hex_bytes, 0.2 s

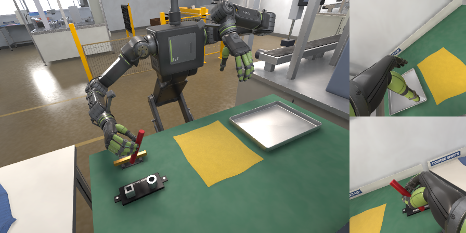R -163 419 450, 86 44 -24, -13 -27 -95, 14, tips 16 32 124, 21 61 126, 4 60 125, -12 57 122, -28 56 109. L 198 270 655, 0 100 0, -42 0 91, 96, tips 15 12 123, 21 -106 124, 4 -106 125, -13 -107 122, -28 -104 102. Base. Camera 571, -4 57 82, 100 7 0

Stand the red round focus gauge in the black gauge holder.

8508FB8C66C69D58DAFF7800800800800800800800800800800800800800800800800800800800800800000800800800800800800800800800800800800800800800800800800
